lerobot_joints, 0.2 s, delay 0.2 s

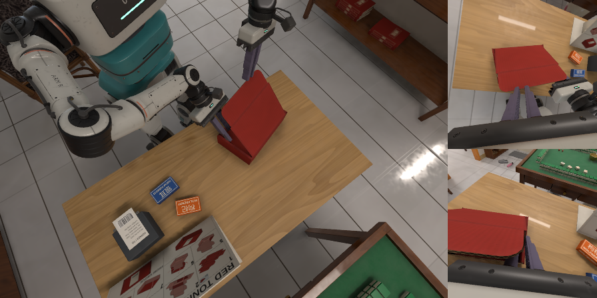R joints 94 19 -115 112 -136 75 110, 510 -53 898, 62 -1 -79, -4 -100 -2, 14. L joints 117 39 -112 104 -66 67 56, 463 115 1029, 6 -24 -97, -3 -97 24, 14. Torso joints 386. Base. Camera 669 -307 1600, -20 27 -94, 82 58 -1
{"right_j1.pos": 93.9, "right_j2.pos": 18.9, "right_j3.pos": -115.2, "right_j4.pos": 112.3, "right_j5.pos": -135.5, "right_j6.pos": 74.7, "right_j7.pos": 110.5, "right_grip.pos": 11, "left_j1.pos": 117.1, "left_j2.pos": 39.1, "left_j3.pos": -112.5, "left_j4.pos": 103.5, "left_j5.pos": -66.0, "left_j6.pos": 67.3, "left_j7.pos": 56.0, "left_grip.pos": 11, "t1.pos": 386.5, "forward.pos": 0.0, "left.pos": 0.0, "turn_left.pos": 0.0}

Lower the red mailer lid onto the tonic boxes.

{"right_j1.pos": 100.0, "right_j2.pos": 23.4, "right_j3.pos": -112.2, "right_j4.pos": 124.4, "right_j5.pos": -130.6, "right_j6.pos": 80.6, "right_j7.pos": 112.7, "right_grip.pos": 11, "left_j1.pos": 117.0, "left_j2.pos": 39.0, "left_j3.pos": -112.5, "left_j4.pos": 103.4, "left_j5.pos": -66.1, "left_j6.pos": 67.1, "left_j7.pos": 55.9, "left_grip.pos": 11, "t1.pos": 387.0, "forward.pos": 0.1, "left.pos": 0.0, "turn_left.pos": 0.0}
